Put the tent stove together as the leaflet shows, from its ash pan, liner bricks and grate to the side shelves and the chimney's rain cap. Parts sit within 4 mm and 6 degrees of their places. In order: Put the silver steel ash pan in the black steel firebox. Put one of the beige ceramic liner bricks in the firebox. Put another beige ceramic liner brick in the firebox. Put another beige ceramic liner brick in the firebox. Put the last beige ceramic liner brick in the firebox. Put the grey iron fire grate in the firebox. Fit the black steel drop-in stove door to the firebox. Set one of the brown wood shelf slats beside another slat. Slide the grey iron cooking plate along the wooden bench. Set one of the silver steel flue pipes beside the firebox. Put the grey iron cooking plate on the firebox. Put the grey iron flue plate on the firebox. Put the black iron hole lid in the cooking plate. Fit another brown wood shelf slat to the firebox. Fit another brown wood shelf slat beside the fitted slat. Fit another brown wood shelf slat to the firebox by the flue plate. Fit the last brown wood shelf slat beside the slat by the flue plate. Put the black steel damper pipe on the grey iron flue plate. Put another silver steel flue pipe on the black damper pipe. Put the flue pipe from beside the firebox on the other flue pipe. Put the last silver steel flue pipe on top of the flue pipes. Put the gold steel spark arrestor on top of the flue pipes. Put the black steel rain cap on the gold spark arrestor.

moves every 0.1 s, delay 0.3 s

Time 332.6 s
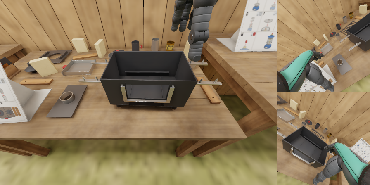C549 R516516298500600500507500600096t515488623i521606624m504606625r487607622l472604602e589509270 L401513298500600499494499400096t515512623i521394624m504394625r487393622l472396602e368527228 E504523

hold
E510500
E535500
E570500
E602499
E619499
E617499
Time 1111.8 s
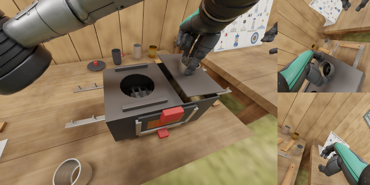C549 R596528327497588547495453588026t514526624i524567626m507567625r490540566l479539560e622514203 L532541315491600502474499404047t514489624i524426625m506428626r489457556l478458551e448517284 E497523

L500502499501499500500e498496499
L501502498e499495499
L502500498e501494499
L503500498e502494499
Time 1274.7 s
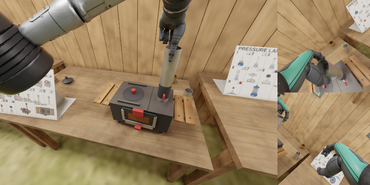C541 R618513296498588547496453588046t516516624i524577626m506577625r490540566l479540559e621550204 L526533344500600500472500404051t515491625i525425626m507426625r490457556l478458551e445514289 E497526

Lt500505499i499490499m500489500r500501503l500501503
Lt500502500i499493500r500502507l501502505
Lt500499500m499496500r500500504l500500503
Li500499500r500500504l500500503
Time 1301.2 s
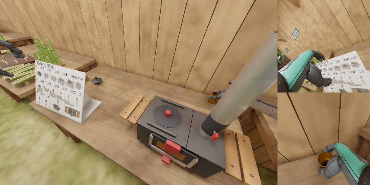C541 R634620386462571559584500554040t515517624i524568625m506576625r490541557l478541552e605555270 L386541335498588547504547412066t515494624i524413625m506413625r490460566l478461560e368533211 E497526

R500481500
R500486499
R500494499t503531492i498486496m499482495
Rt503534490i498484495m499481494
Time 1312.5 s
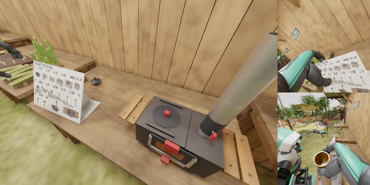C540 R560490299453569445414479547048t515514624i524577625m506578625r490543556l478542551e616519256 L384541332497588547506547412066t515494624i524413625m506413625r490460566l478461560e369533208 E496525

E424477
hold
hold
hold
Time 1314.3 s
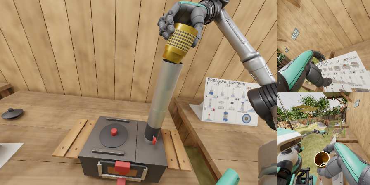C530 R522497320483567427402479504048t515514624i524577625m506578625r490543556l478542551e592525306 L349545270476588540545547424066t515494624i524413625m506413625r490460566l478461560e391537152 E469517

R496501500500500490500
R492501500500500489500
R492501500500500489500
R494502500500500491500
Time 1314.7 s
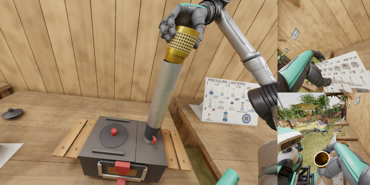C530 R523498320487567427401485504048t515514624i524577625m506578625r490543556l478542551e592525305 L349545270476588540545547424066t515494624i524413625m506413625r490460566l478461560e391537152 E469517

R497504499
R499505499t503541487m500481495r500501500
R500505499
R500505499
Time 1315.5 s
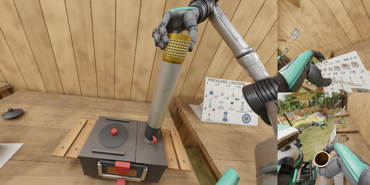C530 R520502320496568427400499504048t514515624i524577625m507579625r490543556l478542551e589523308 L349545270476588540545547424066t515494624i524413625m506413625r490460566l478461560e391537152 E469517

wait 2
Rt502524495i499488498m499489497
Rt500502500i500499500m500499500
Rt500499500i500501500m500501500
R500500500499500500500t500499500i500502500m500502500
Rt500499500i500502500m500502500
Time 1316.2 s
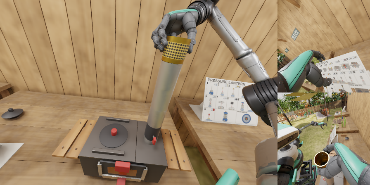C530 R520503320496569427400499504049t514514624i524577625m506579625r490543556l478542551e589524308 L349545270476588540545547424066t515494624i524413625m506413625r490460566l478461560e391537152 E469517

Rt500499500i500502500m500502500
Rt500493499i500507500m500507500r500499502l500499501
Rt500493500i500509500m500508500r500498506l501498505
Rt500495500i500506500m500505500r500499504l500499504
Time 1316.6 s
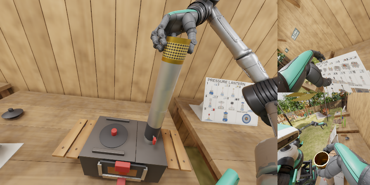C530 R520503320496568427400499504054t515511624i524579625m506581625r490543556l478542551e589524308 L349545270476588540545547424066t515494624i524413625m506413625r490460566l478461560e391537152 E469517

Rt500499500m500501500r500497504l500499503
Rr500498504l501498503
Rt501501500
Rl501499502
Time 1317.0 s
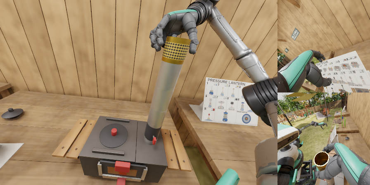C530 R520503320496568427400499504068t514505624i524587625m506588625r490542561l478540555e589524308 L349545270476588540545547424066t515494624i524413625m506413625r490460566l478461560e391537152 E469517

Rr500500502l500500501
Rr500501501
R500498499r500501501l500501501
R500494499
R500489500l500501501
R500483500l500500501
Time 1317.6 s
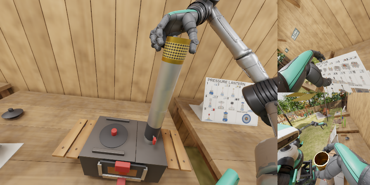C530 R520503320496568427400499504067t515506624i524587625m506588625r490540565l479538558e589524308 L349545270476588540545547424066t515494624i524413625m506413625r490460566l478461560e391537152 E469517

R500477500e491485501
R501472499e488483502
R498470500503501500500
R491473504507503501500
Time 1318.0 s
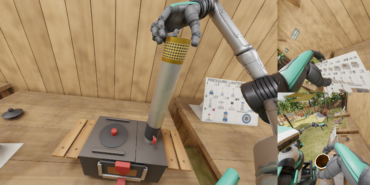C530 R520497320496568427400499504067t515506624i524587625m506588625r490540566l479539559e587522308 L349545270476588540545547424066t515494624i524413625m506413625r490460566l478461560e391537152 E469517

R481477508512505503500
R471482513517507505500
R463488516522509506500
R459493518525511506500
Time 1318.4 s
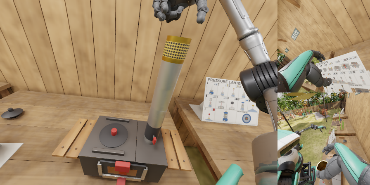C530 R518486321494572431400497507067t515506624i524587625m506588625r490540566l479539560e581514309 L349545270476588540545547424066t515494624i524413625m506413625r490460566l478461560e391537152 E469517

R457497518526512506500e494489497
R457501519526512506500e498492497
R459505518525511505500e499496498
R463510516523510504500e501500500
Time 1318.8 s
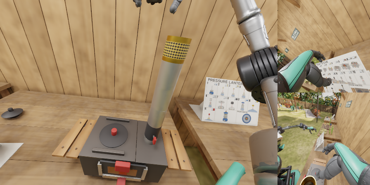C530 R502482329480588458402486517067t515506624i524587625m506588625r490540566l479539560e574508310 L349545270476588540545547424066t515494624i524413625m506413625r490460566l478461560e391537152 E469517

R469514513519508503500e504504500
R477518509515506503500
R487518506510504502500
R495511503
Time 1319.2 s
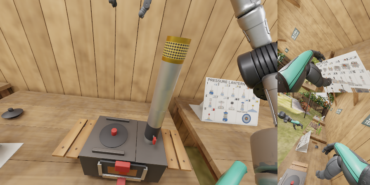C530 R486485337471595492407474524067t515506624i524587625m506588625r490540566l479539560e573505309 L349545270476588540545547424066t515494624i524413625m506413625r490460566l478461560e391537152 E469517

hold
R500500500
hold
Re503497497
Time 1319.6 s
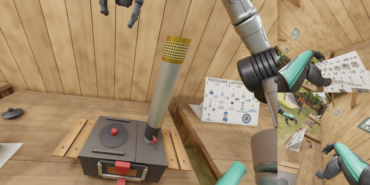C530 R481490340469595504408469526067t515506624i524587625m506588625r490540566l479539560e575508309 L349545270476588540545547424066t515494624i524413625m506413625r490460566l478461560e391537152 E469517

Re506492493
Re507489490
Re507488489
R500500500e506487488
Re506486487
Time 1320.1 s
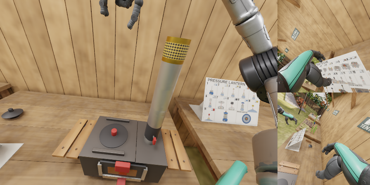C530 R480490340469595504408469526067t515506624i524587625m506588625r490540566l479539560e576506308 L349545270476588540545547424066t515494624i524413625m506413625r490460566l478461560e391537152 E469517

Re506487487
R501499500e505487487
hold
R501500500500501500500
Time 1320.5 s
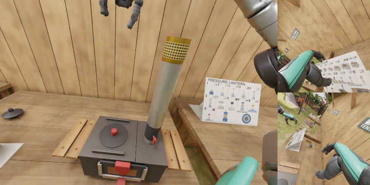C530 R480490340469595504408469525067t515506624i524587625m506588625r490540566l479539560e578501303 L349545270477588540545547424066t515494624i524413625m506413625r490460566l478461560e391537152 E469517

hold
hold
hold
hold
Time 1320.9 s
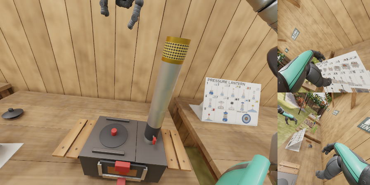C530 R481490340469595504408469526067t515506624i524587625m506588625r490540566l479539560e579498300 L349545270477588540545547424066t515494624i524413625m506413625r490460566l478461560e391537152 E469517

B499505500
B498512500
B496521500
B494529501
B492538501
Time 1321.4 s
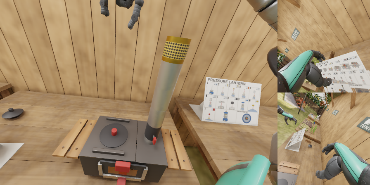C530 R481490340469595504409469526067t515506624i524587625m506588625r490540566l479539560e579497300 L349545270476588540545547424066t515494624i524413625m506413625r490460566l478461560e391537152 E469517

B491544500
B490549500
B489552500
B488555501
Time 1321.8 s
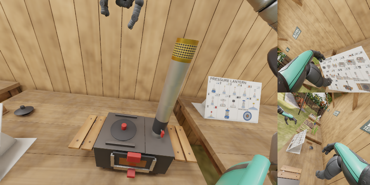C530 R481490340469595504409469526067t515506624i524587625m506588625r490540566l479539560e581498301 L349545270476588540545547424066t515494624i524413625m506413625r490460566l478461560e393537154 E469517

B488557501
B488557501
B489556500
B489553500
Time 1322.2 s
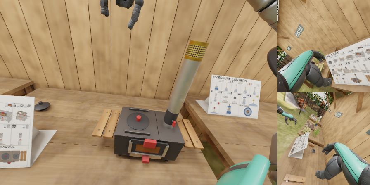C530 R481490340469595504409469526067t515506624i524587625m506588625r490540566l479539560e582498302 L349545270476588540545547424066t515494624i524413625m506413625r490460566l478461560e393537154 E469517

R501500501 B490549500
B491542501
B493536501
B494529500
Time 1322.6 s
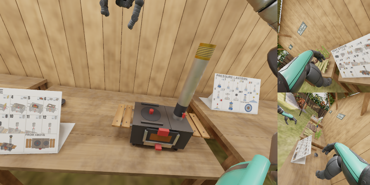C530 R481490340469595505409469526067t515506624i524587625m506588625r490540566l479539560e582498302 L349545270477588540545547424066t515494624i524413625m506413625r490460566l478461560e393537154 E468517

B496521500
B498512500
hold
B503502500
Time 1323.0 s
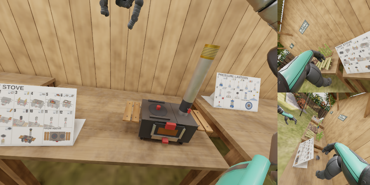C530 R480490340469595505408469526067t515506624i524587625m506588625r490540566l479539560e581498301 L349545270477588540545547424066t515494624i524413625m506413625r490460566l478461560e393537153 E468517

B509503500
B514506500
B518508500
B523510501
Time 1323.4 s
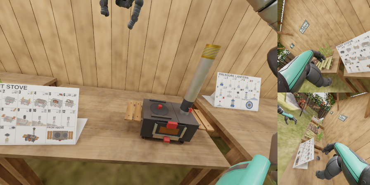C530 R481490340469595505409469526067t515506624i524587625m506588625r490540566l479539560e579498300 L349545270476588540545547424066t515494624i524413625m506413625r490460566l478461560e391537152 E469517

B528511500
B531513500
B534515500
B538517500
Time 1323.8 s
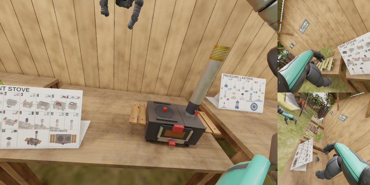C530 R480490340469595505409469526067t515506624i524587625m506588625r490540566l479539560e581498300 L349545270476588540545547424066t515494624i524413625m506413625r490460566l478461560e392537152 E469517

B540518500
B542518500
B543519501
B544519500
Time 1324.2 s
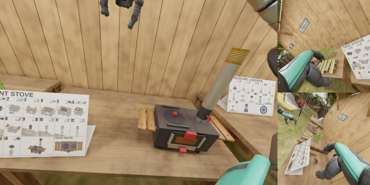C530 R481490340469595505409469526067t515506624i524587625m506588625r490540566l479539560e581498299 L349545270476588540545547424066t515494624i524413625m506413625r490460566l478461560e393537151 E469517

B544520500
B544519500
B543519501
B541518500
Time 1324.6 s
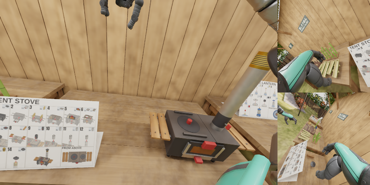C530 R481490340469595504409469526067t515506624i524587625m506588625r490540566l479539560e581498299 L349545270476588540545547424066t515494624i524413625m506413625r490460566l478461560e393537151 E469517

B539517500
B537516500
B534515500
B530513500
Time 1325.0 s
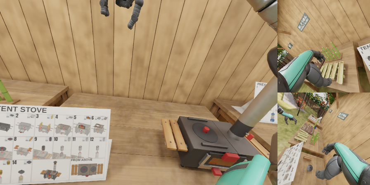C530 R481490340469595504409469526067t515506624i524587625m506588625r490540566l479539560e581497299 L349545270477588540545547424066t515494624i524413625m506413625r490460566l478461560e393537151 E469517

B525511500
B521509500
B516507500
B512505501
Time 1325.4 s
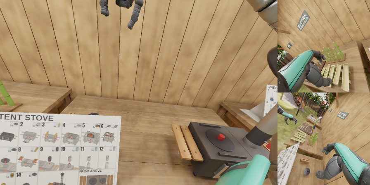C530 R480490340469595504408469526067t515506624i524587625m506588625r490540566l479539560e581497299 L349545270477589540545547424066t515494624i524413625m506413625r490460566l478461560e393537151 E468517

B507503500
hold
hold
hold
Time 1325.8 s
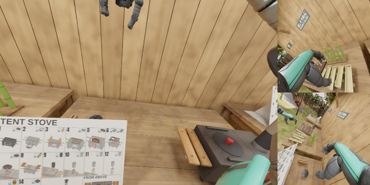C530 R480490340469595504409469526067t515506624i524587625m506588625r490540566l479539560e580497300 L349545270477588540545547424066t515494624i524413625m506413625r490460566l478461560e392537152 E469517

hold
hold
R495512504500501499500e499507506
R491525508500501498500e497514512
